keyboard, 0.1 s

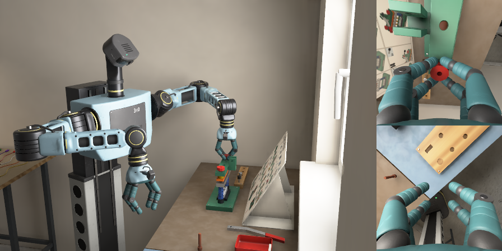R -149 589 1219, 9 98 -15, -84 -1 -54, 31, tips 19 -24 131, 19 24 131, -19 24 131, -19 -24 131. L 156 625 1777, 0 100 1, -99 0 17, 2, tips 19 8 129, 19 -10 129, -19 -8 130, -19 10 130. Base. Camera 1581, 0 26 96, 100 2 0

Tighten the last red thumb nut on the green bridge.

L> a1 e11 x2
